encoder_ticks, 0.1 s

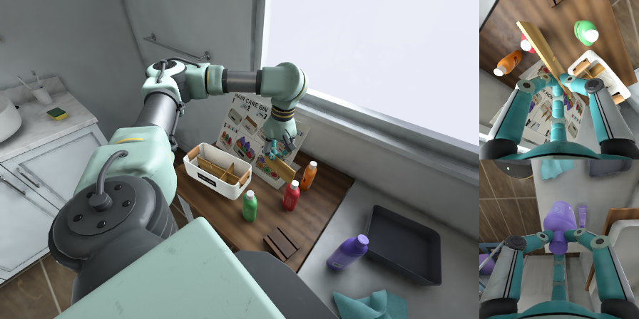R joints 131 53 -111 98 -108 123 -156, 458 -328 482, 0 0 -100, 91 -41 0, 20, tips 0 -18 146, 15 8 145, -17 9 146. L joints 89 60 -88 110 127 -112 84, 455 327 280, 0 1 -100, -100 4 0, 0, tips 0 9 146, 5 -5 145, -5 -5 146. Torso joints 487. Base. Head 49 46. Camera 79 61 724, 45 53 -72, 76 -65 0
3536,2649,786,3158,821,3448,270,20,0,-18,146,15,8,145,-17,9,146,3062,2732,1052,3298,3488,770,3007,0,0,9,146,5,-5,145,-5,-5,146,487,0,0,2048,2607,2569

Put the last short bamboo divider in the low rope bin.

3537,2648,786,3156,821,3448,269,6,-1,5,134,-15,-7,123,18,-10,118,3061,2731,1053,3296,3488,770,3006,30,0,-17,128,-22,13,120,23,13,119,487,0,9,2052,2607,2569
